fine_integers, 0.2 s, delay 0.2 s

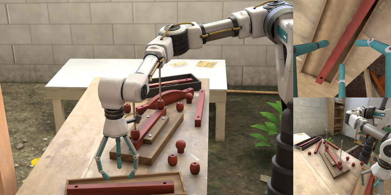R 616 170 812, -1 0 -100, -2 100 0, 70, tips 0 -41 200, 36 20 200, -36 20 200. Base. Camera 494 1457 1612, 2 -92 -39, -100 0 -4
61602,16986,81180,373,-31343,30,6955,0,-4120,19951,3576,2044,19958,-3566,2048,19954,0,0,0

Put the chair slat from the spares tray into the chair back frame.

61784,17279,79380,284,-31400,-54,6990,0,-4102,19955,3545,2091,19965,-3536,2093,19960,-7,-4,0
